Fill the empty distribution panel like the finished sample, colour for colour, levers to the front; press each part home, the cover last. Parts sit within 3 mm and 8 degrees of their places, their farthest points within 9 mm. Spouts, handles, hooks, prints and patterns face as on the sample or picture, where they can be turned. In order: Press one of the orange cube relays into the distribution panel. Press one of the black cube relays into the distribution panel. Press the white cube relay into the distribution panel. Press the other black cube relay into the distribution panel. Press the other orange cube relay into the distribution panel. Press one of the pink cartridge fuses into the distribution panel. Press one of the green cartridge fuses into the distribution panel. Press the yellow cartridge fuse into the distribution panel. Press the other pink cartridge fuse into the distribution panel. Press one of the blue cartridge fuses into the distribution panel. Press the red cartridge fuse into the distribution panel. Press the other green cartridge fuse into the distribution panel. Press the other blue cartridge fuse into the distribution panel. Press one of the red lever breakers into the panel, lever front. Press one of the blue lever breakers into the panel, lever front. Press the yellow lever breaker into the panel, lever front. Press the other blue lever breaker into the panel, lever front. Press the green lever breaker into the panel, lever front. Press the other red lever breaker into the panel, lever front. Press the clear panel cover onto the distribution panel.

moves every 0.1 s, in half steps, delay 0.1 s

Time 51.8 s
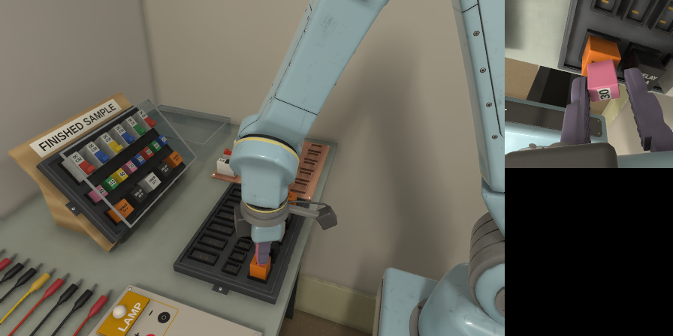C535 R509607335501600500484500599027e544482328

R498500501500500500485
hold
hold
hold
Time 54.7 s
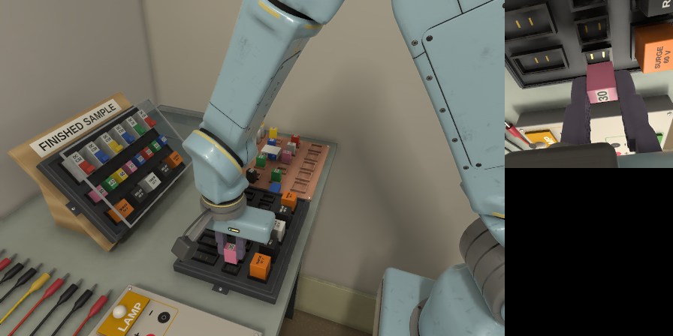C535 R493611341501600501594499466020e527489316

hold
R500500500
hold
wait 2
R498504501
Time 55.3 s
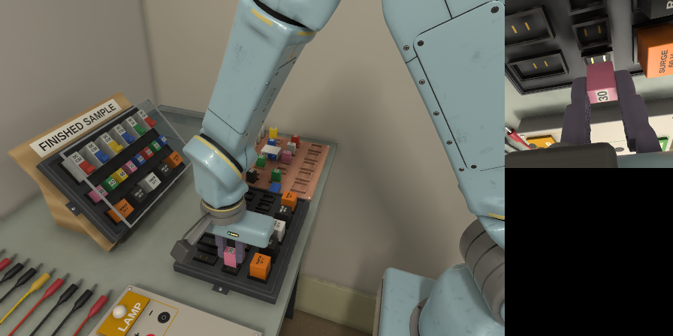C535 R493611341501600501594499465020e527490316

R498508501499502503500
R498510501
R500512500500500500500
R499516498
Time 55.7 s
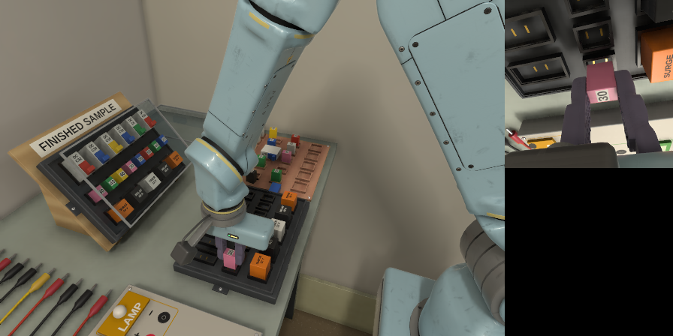C535 R493614341500600500594500465020e525491317

R500518500
R498524501
R498532501
R498530501
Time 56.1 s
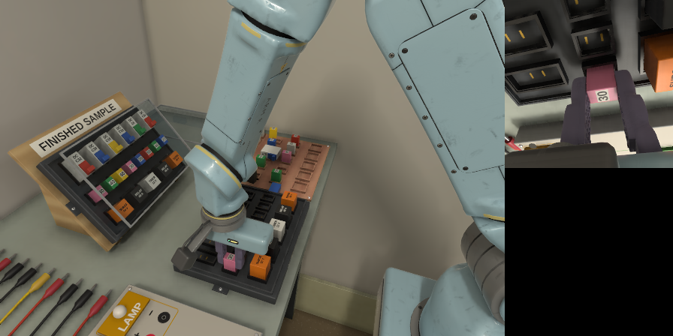C535 R493616341501600500593500464020e523492318

R498532501
R497528499
R496522501
R496508501
R498498501
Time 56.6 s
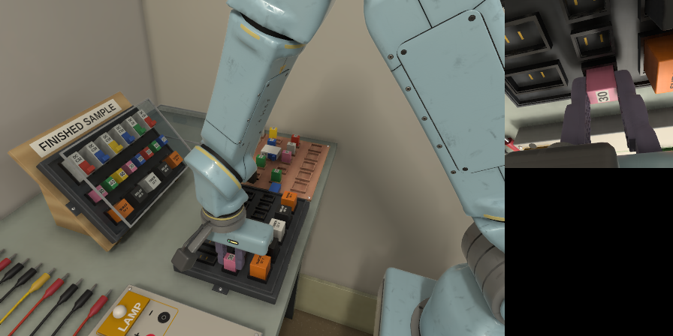C535 R493616341501600500593499464020e524492318

R498494501
hold
hold
R497494502501500502510
R498494501501500502505
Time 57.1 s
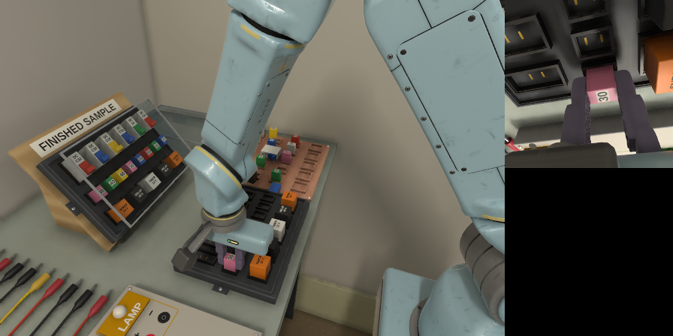C535 R493616341501600500594500465020e524492318

hold
hold
R498500501
R497494499
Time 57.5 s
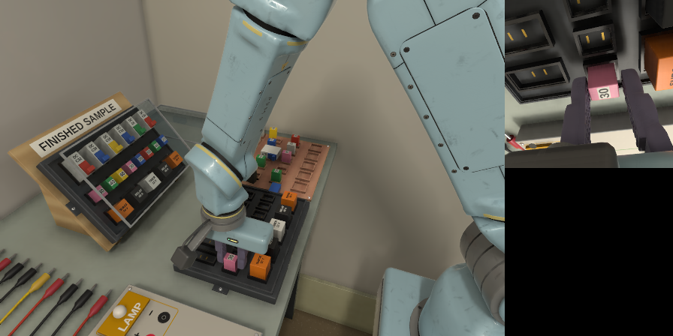C535 R493615341500600501594500465025e524492318

R497486499
R498472501
R500464507500496500500
R508466533500480500500
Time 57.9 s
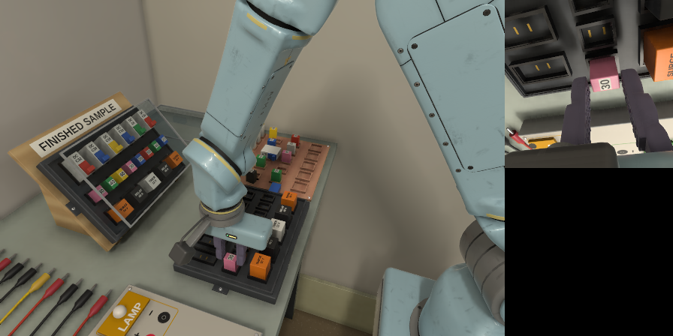C535 R492611342500600501594500465025e528489316

R517476564499464498500
R523488591500450500500
R525498604500442500500
R528502612500438500500
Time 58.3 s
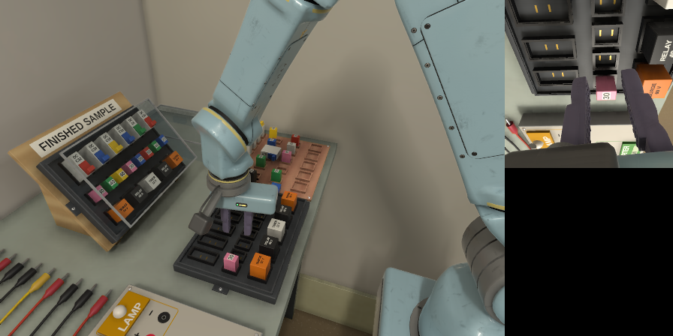C535 R496606356500600500600500494025e533488328

R528504612500436500500
R528504609502436499500
R526504610502436499500
R526504610500436500500
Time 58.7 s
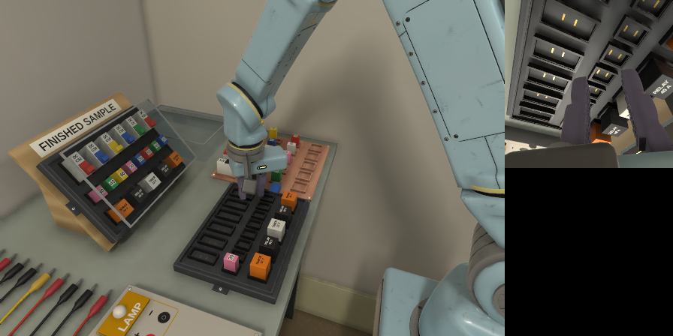C535 R502607380500600500591500541025e537492346

R527504607500438500500
R527504607500438500500
R527504605500440500500e536532575
R524506592500446500500e535530566
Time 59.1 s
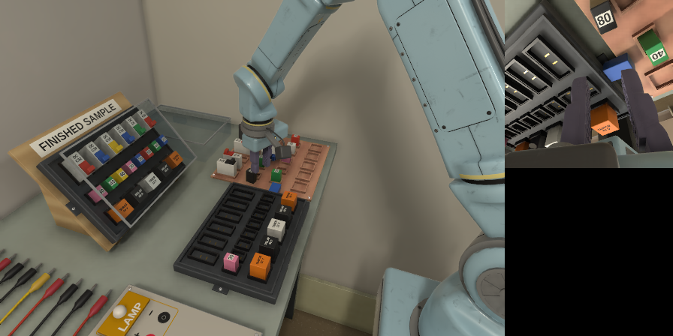C535 R508608404500600499563501578025e544498363

R520508576500456500500
R512510553500470500500
R508512533503480501500
R503506515503490501500
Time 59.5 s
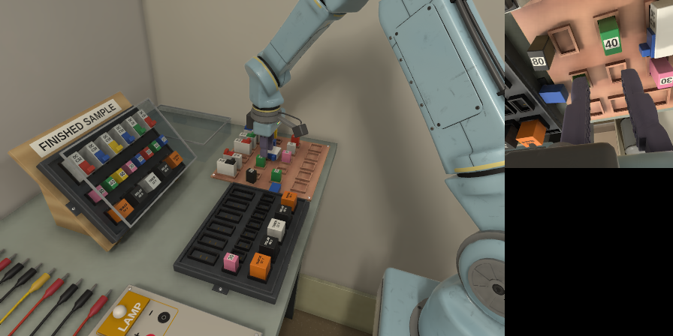C535 R511610419501600499537501593025e548503372

R501502504
hold
hold
R488518503
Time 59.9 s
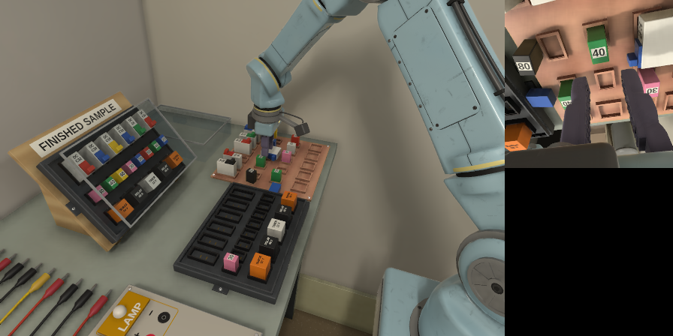C535 R511611420500600500535500594025e548504372

R480536509500500500495
R483542511
R492534510
R496518505
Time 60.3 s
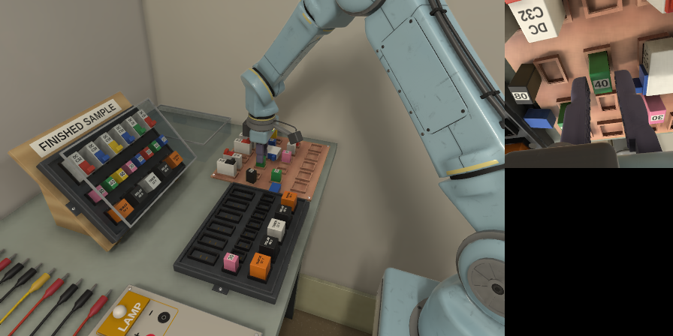C535 R508618422500600500535500594020e545510376

R498506501
hold
R502500499500500500487
R500500500
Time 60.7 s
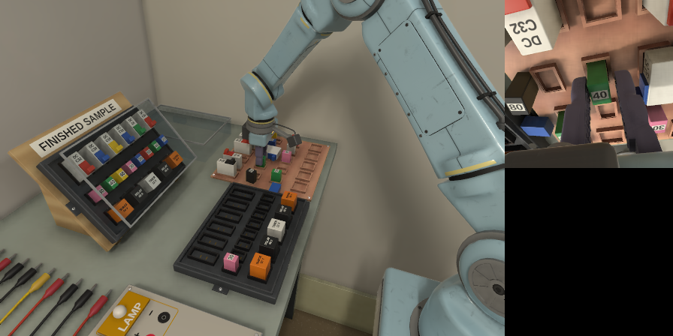C535 R508619422500600500535500594020e544510376

hold
hold
hold
hold
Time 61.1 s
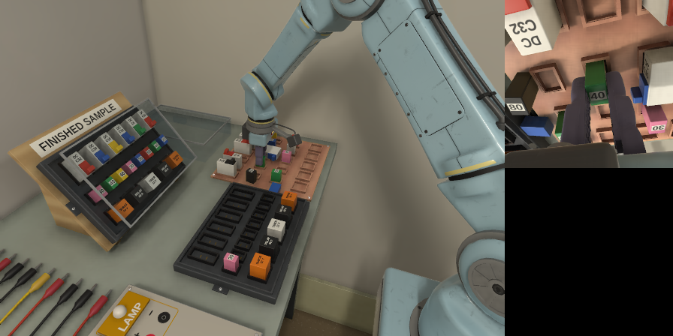C535 R508619422500600500535500594013e544510376

R500498500
R500486500
R499470496
R497456481
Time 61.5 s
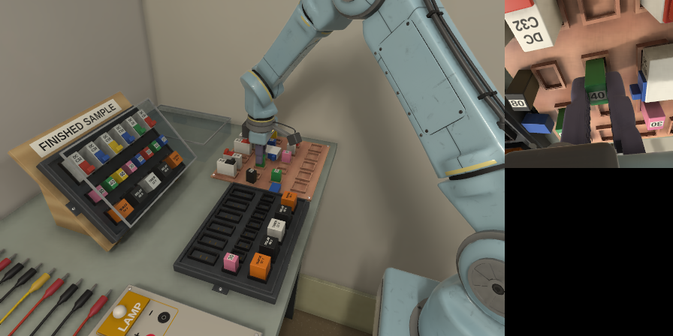C535 R508616422500600500535500594013e545508375

R496452462
R491460436
R487478417
R486492405
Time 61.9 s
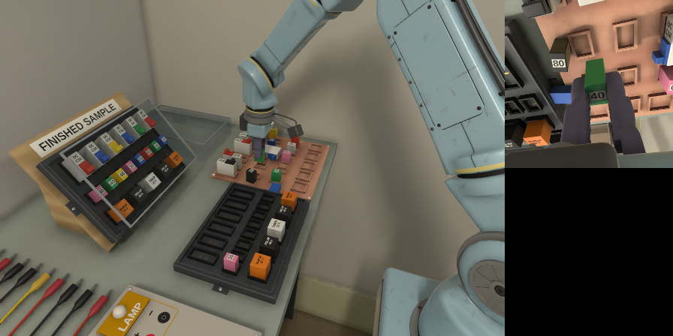C535 R506608409500600500535500594013e546499365

R487498402
R486500401
R484500398
R485500399
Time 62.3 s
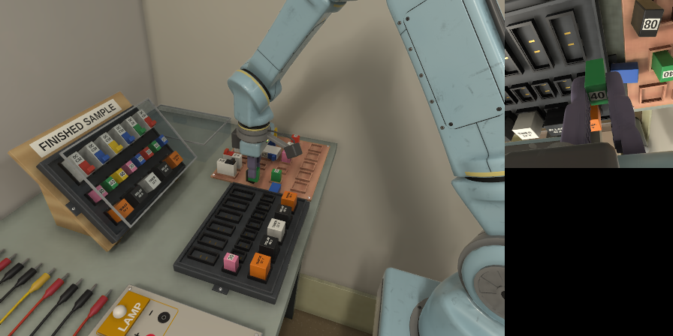C535 R503607388500600500535500594013e543493354

R485502399
R485502399
R485502399
R485502404
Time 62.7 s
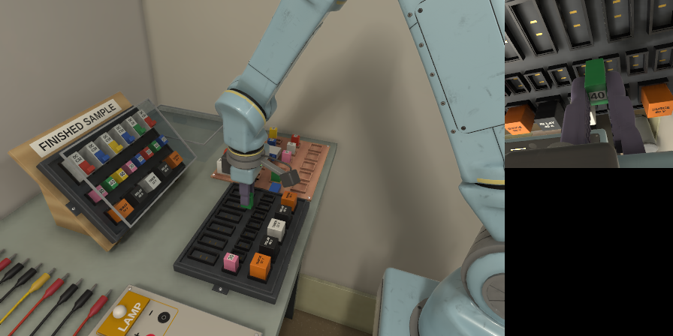C535 R500608365500600500535500594013e540489342

R486504408
R488506419
R491510434
R494516458
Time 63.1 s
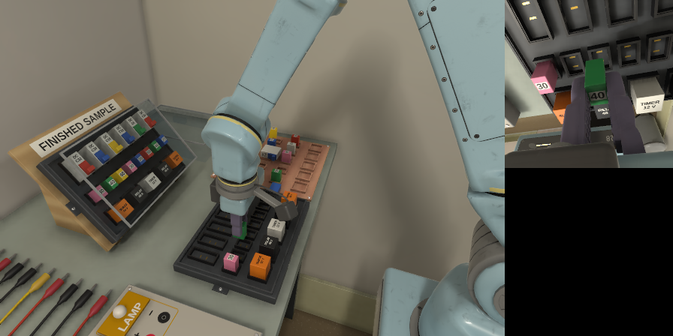C535 R498609348501600500535500594013e537487333

R497518478
R499512491
hold
hold
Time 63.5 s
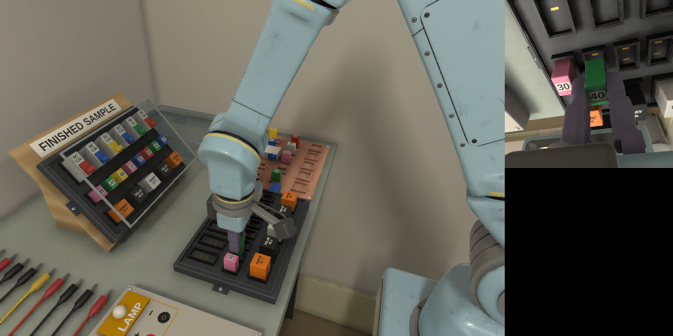C535 R497611345501600500535500594013e534488332

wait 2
R501504502
R501508502497500499500
R503512501
R500512500
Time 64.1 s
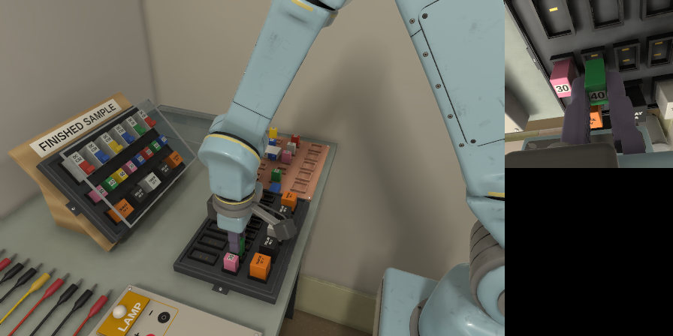C535 R497612345501600499535501594013e534489334

R499516498
R500518500
R500524500
R500532500
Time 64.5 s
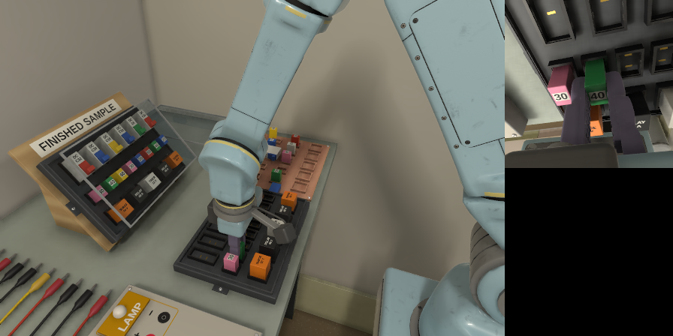C535 R497615345500600499535501594013e532491334

R500532500
R500532500
R500528500
R500522500
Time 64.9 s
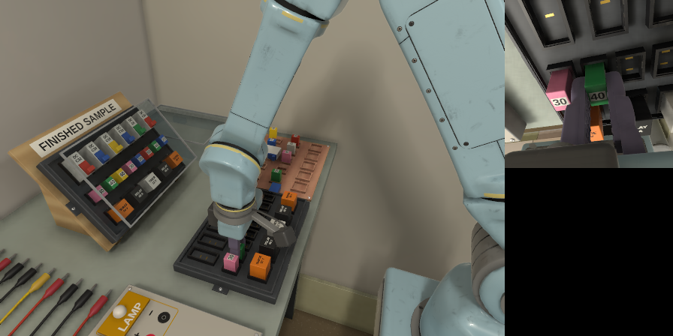C535 R497616345501600500535500594013e531491334

R500508500
R500498500
R500494500
hold
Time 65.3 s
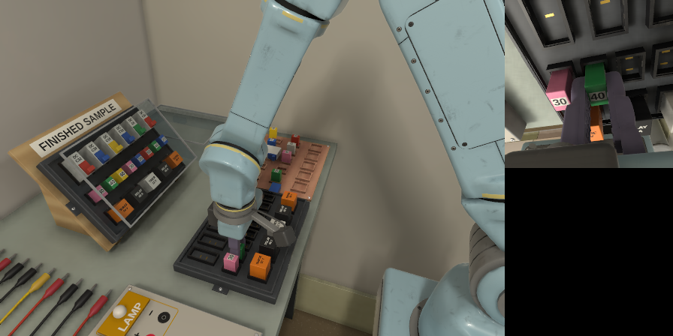C535 R497616345501600499535501594013e532491334

hold
R500494500500500500510
R500494500500500500505
R500496500
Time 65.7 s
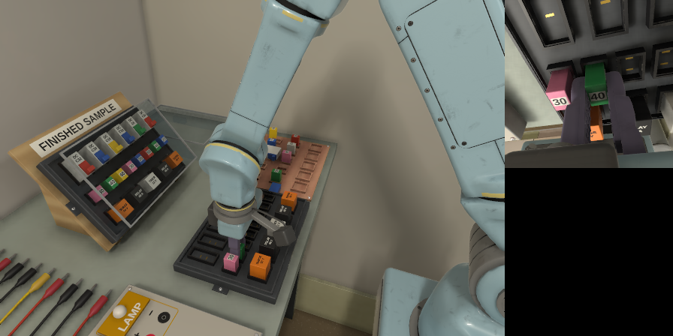C535 R497615345501600498535501594021e532490334

hold
hold
R499494498
R499484496
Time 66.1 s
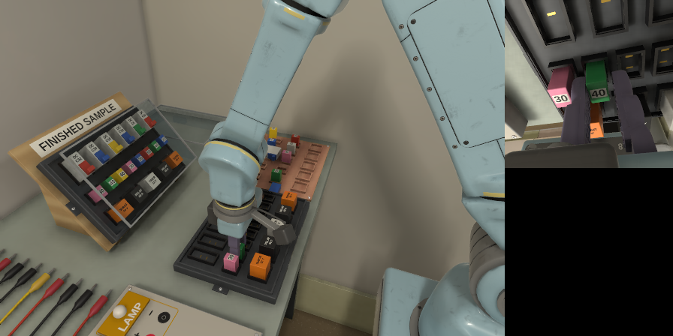C535 R497615345501600498535501594018e532490334

R501472497
R501464504500502500500
R505468533500512500500
R511476565501524502500
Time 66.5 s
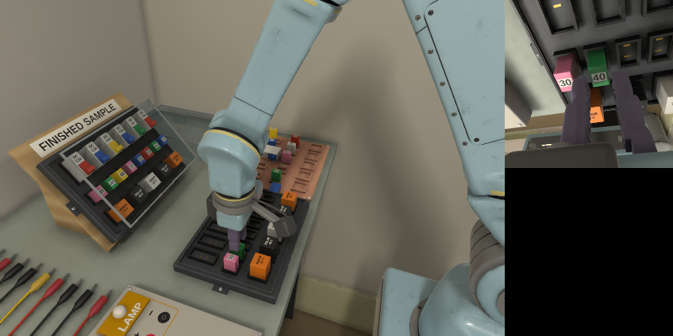C535 R497608346500600499536501593018e538487333

R514486592501532502500
R515496604503536501500
R516502610503538501500
R516504612501538502500
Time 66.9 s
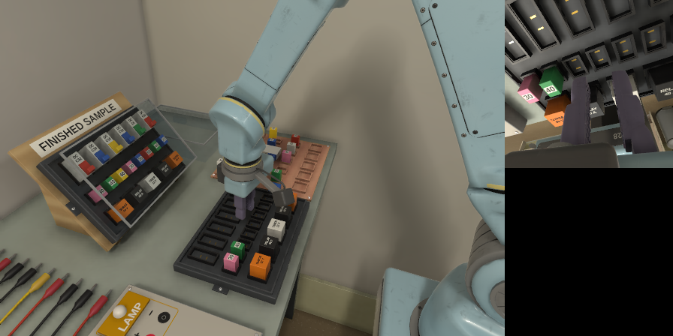C535 R500606365500600500558500582018e540488341

R516504610501538502500
R515504611504538502500
R516502612504540502500
R516502610503538501500
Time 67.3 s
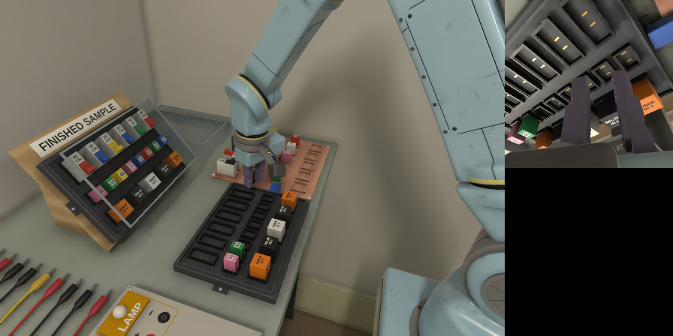C535 R504607389499600502579500562018e540493351

R518502611503538501500
R516504610504538502503
R516502610504538502500
R515502608503538501505
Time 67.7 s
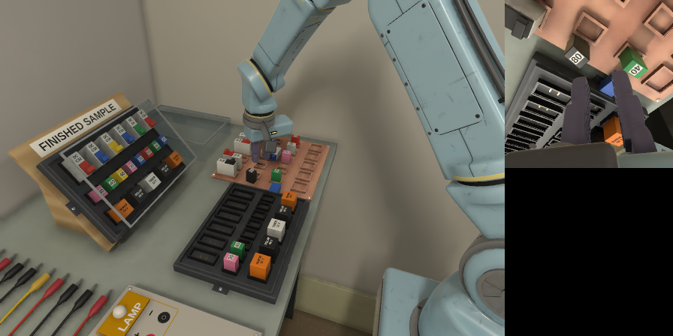C535 R507607414499600504593500536021e539501362

R515502608503538501500
R516504610503540501500
R518504609503538501500
R516504605503536501503
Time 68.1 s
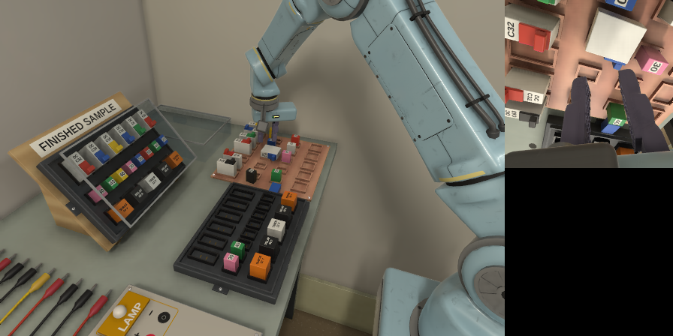C535 R511608438500600506600499508024e537512374

R514504592503532501500
R511506577503528501500
R508510555503518501500
R504512534502510499500
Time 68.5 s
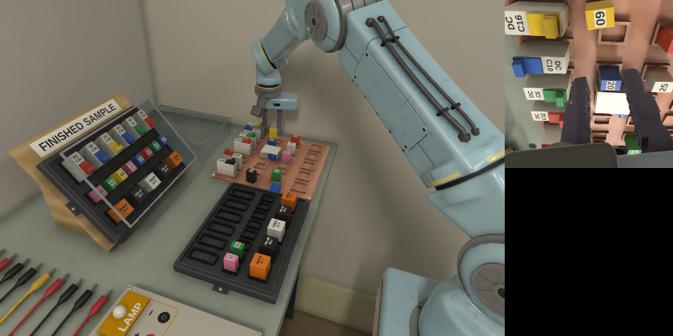C535 R514609457502600508599499485027e536525383

R503508515500506500500
R501502504
hold
hold
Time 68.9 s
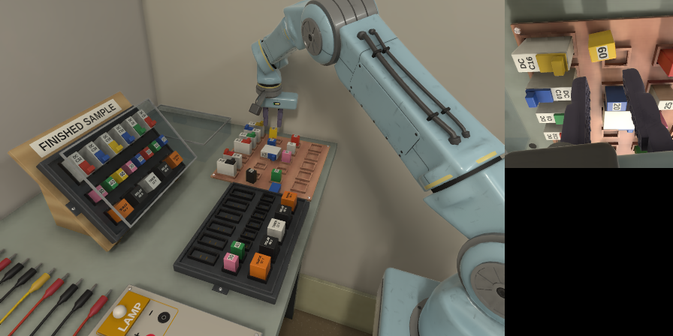C535 R514611460502600508598499481027e536527385

hold
hold
R505518511502502499500
R509536520502504499500
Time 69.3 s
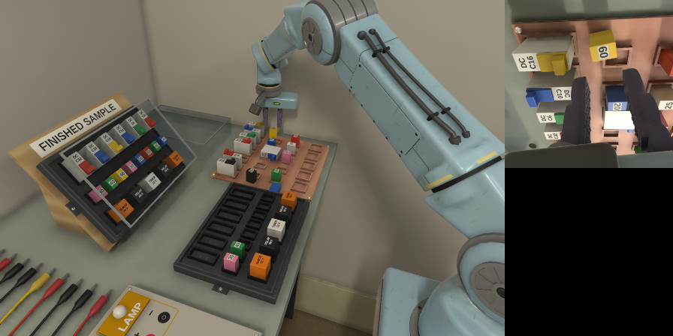C535 R514612460502600508598499481027e536528385

R509542520
R508534512
R503518505
hold
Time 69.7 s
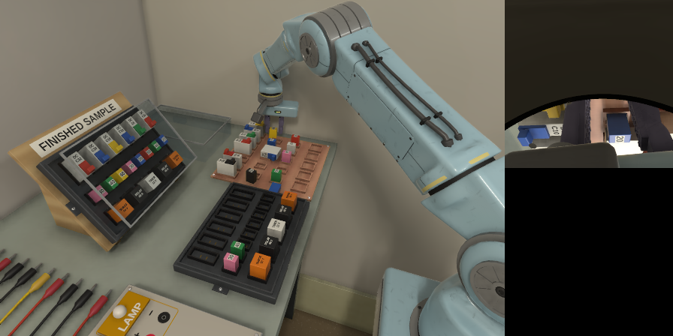C535 R516619463503600508598499480027e537533388

hold
R500500500500500500486
R500500500
hold
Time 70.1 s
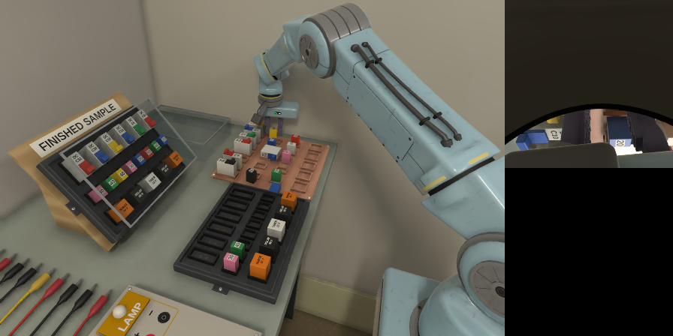C535 R516619463503600508598499480021e537533388

hold
hold
hold
R500500500501500502490
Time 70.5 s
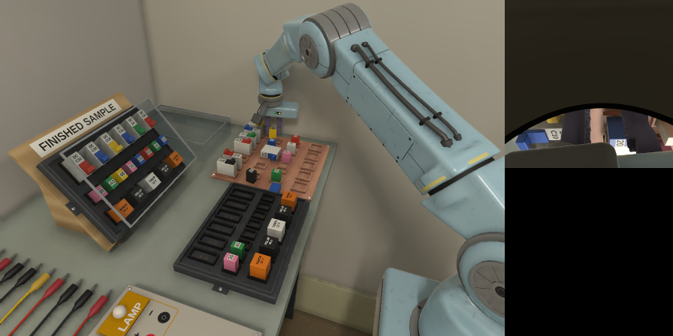C535 R516619463503600508598499480020e537533388

hold
R500500500500500500500
R500500500
hold
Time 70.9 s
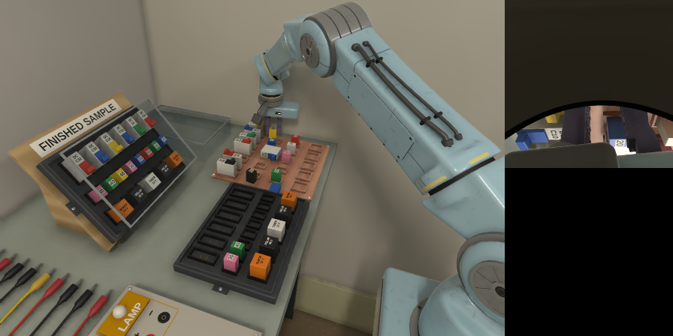C535 R516619463502600509598500480020e537533388

hold
hold
R500486500
R501468497500498500500
R498454482500486500500
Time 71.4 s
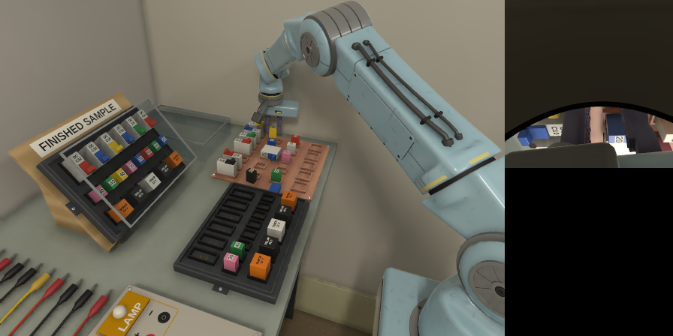C535 R516616463502600509598500480020e537531387

R495448460500470500500
R492460438500452500500
R489478423500440500500
R487492412499432498500e527432462
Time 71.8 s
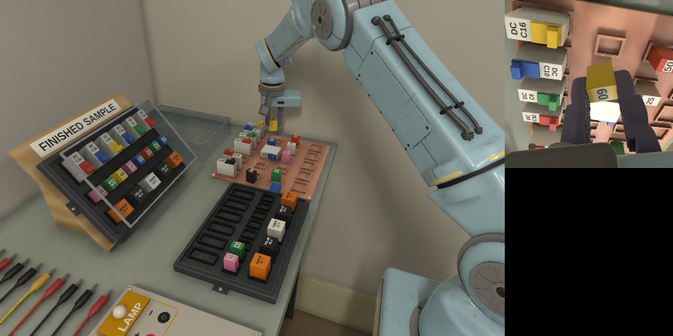C535 R514608451499600509599500513020e540517379

R487498410499430498500e530442465
R490500410500430500500
R490500410500430500500
R489500409500430500500
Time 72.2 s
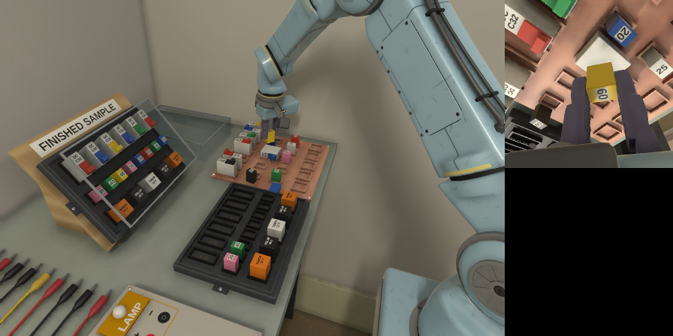C535 R512607431495600507579500562020e546505372

R487502410500432500500
R490502410500432500500
R490500410499430498500
R490500410499430498500
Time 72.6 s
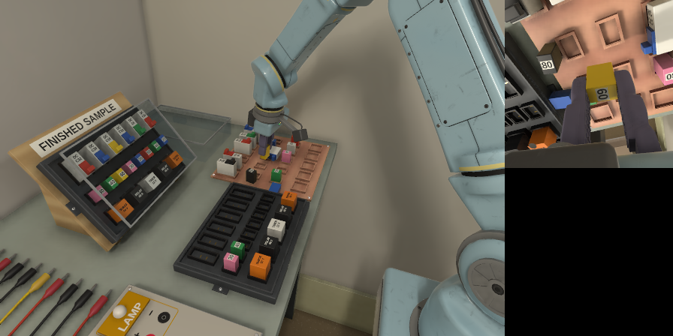C535 R509607411492600504536499593020e551498366

R488500411498432501500
R489500409498430501500
R489500409500430500500
R490502410499432498500
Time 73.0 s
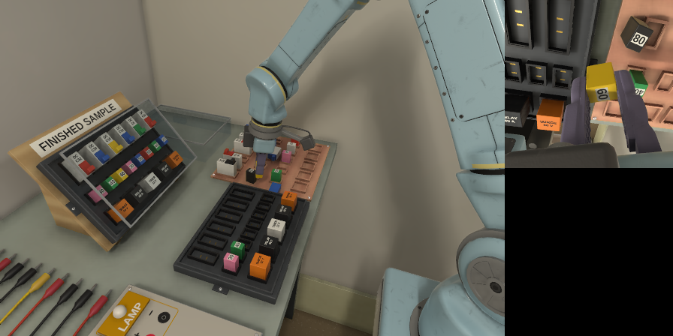C535 R507607391491600499484500599020e554493361

R489502409499430498500
R490500410500430500500
R490500410500430500500
R490502410499432498500
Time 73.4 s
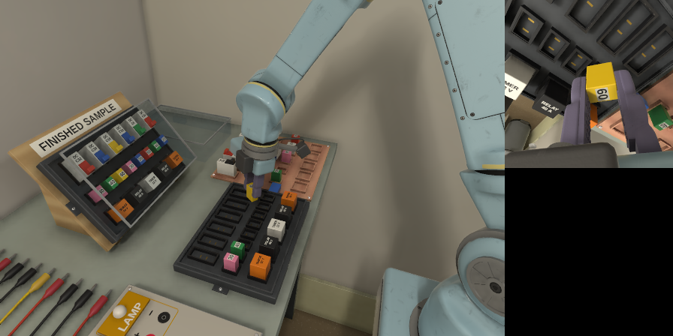C535 R505607372493600495436500577020e554490357

R489504413497434499500
R492506424498442501500
R494510441500454500500
R494516458500468500500
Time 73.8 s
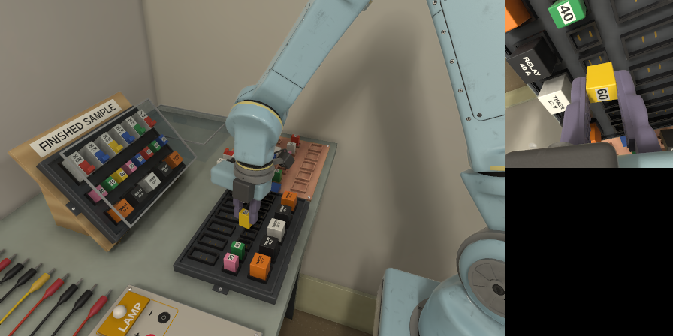C535 R503609355496600492409500542020e550490354

R496518476500482500500
R500512490
hold
hold
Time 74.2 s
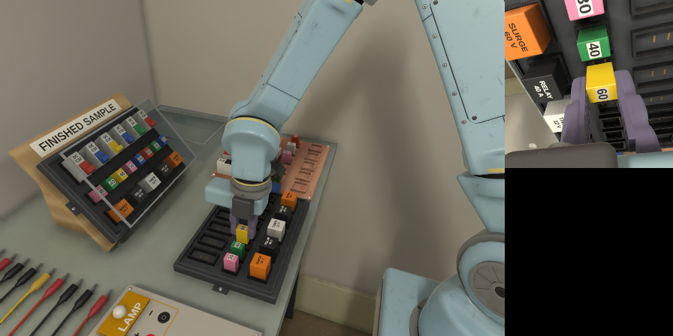C535 R502611352497600491406500535020e548491354

hold
R499504503498500501500
R499508503
R499512503
R500514500
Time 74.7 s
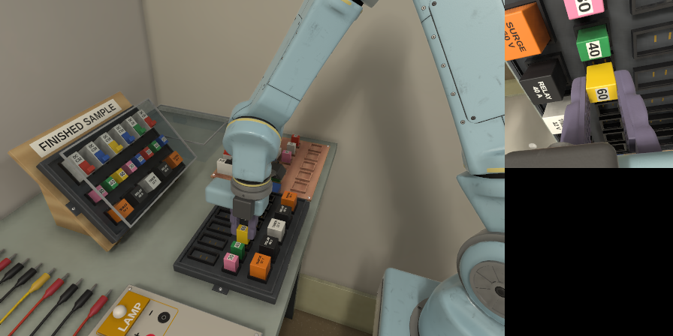C535 R502612352497600491406500535020e547492356

R500516500
R498518501
R498524501
R498532501
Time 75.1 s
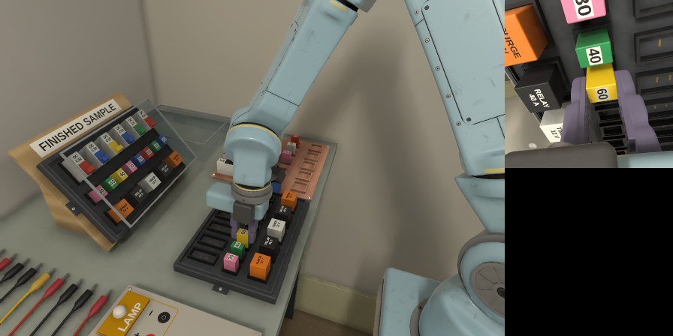C535 R502615352496599491406500535020e545493356

R499532503
R499532503
R499530503
R499522503
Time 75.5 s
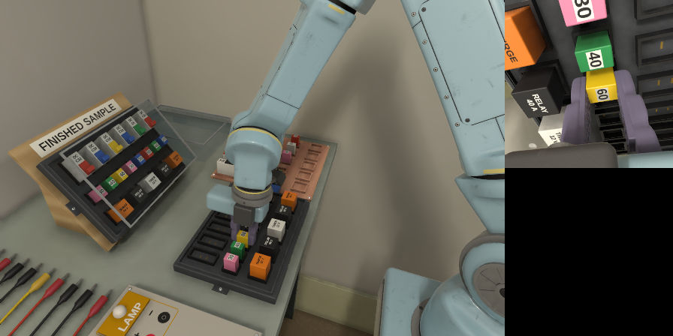C535 R502615352496599491406499535020e545494356

R501510502
R501498502
R501496502
hold
